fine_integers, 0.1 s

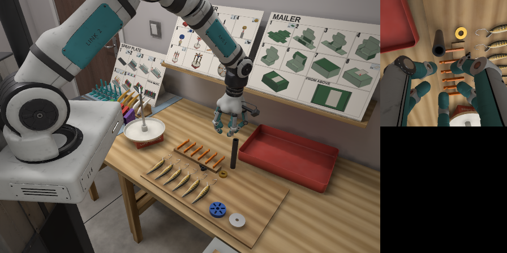R 501 367 1006, -8 1 -100, -99 11 8, 43, tips 0 -29 146, 28 -9 147, 17 24 147, -18 24 147, -28 -9 147. Base. Camera 420 -452 1561, -6 83 -56, 100 7 -1
50096,36745,100574,20670,-23016,-954,4344,0,-2945,14643,2839,-903,14651,1747,2429,14670,-1758,2405,14662,-2815,-945,14687,0,0,0

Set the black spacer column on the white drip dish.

53195,34805,99649,21167,-23158,-106,4356,0,-2941,14646,2850,-900,14646,1745,2418,14674,-1757,2395,14666,-2890,-870,14709,19,13,5
